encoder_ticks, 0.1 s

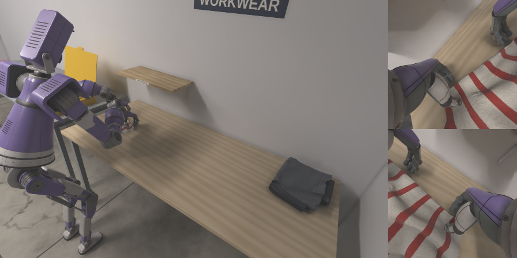R joints 49 17 -42 104 -3 -89 55, 518 -81 824, 3 -1 -100, 97 -23 3, 35, tips 15 21 124, 21 72 125, 4 71 125, -12 71 121. L joints 92 35 -91 81 55 -37 29, 600 91 821, 3 -2 -100, -86 51 -3, 52, tips 15 -13 124, 21 -80 125, 4 -79 125, -13 -80 122. Torso joints 445. Base. Camera -371 -1121 1639, 74 42 -53, 53 -85 7
2608,2242,1568,3231,2018,1038,2678,35,15,21,124,21,72,125,4,71,125,-12,71,121,3091,2446,1011,2969,2678,1626,2373,52,15,-13,124,21,-80,125,4,-79,125,-13,-80,122,445,0,0,2048

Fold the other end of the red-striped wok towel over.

2611,2241,1570,3225,2019,1041,2676,35,15,22,124,22,72,125,4,72,125,-12,71,121,3092,2441,1011,2961,2680,1626,2370,51,15,-13,124,21,-80,125,4,-80,125,-13,-80,122,445,0,0,2048
